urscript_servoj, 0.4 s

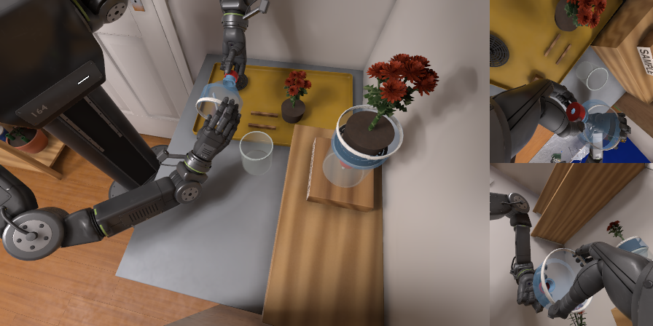R joints 57 8 -91 75 -140 -50 -113, 419 207 221, -40 91 9, 57 17 81, 81, tips 14 -14 101, 18 91 102, 3 89 105, -10 85 103, -23 85 87. L joints 145 14 134 127 -112 -68 6, 376 299 227, 39 -91 -10, -6 -14 99, 33, tips 13 -16 104, 20 -61 105, 5 -61 105, -9 -34 56, -18 -33 50. Torso joints 690. Base. Camera 728 -19 680, -33 31 -89, 76 64 -6
servoj([0.9944, 0.1397, -1.5902, 1.3174, -2.4379, -0.8673, -1.9722]) # right
rq_move(0) # right
set_thumb([0.014, -0.014, 0.101]) # right
set_index([0.018, 0.091, 0.102]) # right
set_middle([0.003, 0.089, 0.105]) # right
set_ring([-0.010, 0.085, 0.103]) # right
set_little([-0.023, 0.085, 0.087]) # right
servoj([2.5363, 0.2449, 2.3452, 2.2242, -1.9536, -1.1874, 0.0993]) # left
rq_move(152) # left
set_thumb([0.013, -0.016, 0.104]) # left
set_index([0.020, -0.061, 0.105]) # left
set_middle([0.005, -0.061, 0.105]) # left
set_ring([-0.009, -0.034, 0.056]) # left
set_little([-0.018, -0.033, 0.050]) # left
set_torso([0.690])
set_base([0.000, 0.000, 0.0000])

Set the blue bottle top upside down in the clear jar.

rq_move(13) # right
set_thumb([0.011, 0.001, 0.104]) # right
set_index([0.017, 0.077, 0.106]) # right
set_middle([0.004, 0.074, 0.106]) # right
set_ring([-0.010, 0.080, 0.104]) # right
set_little([-0.023, 0.086, 0.087]) # right
rq_move(212) # left
set_thumb([0.013, -0.023, 0.104]) # left
set_index([0.020, -0.056, 0.105]) # left
set_middle([0.006, -0.055, 0.105]) # left
set_base([0.000, 0.000, -0.0001])
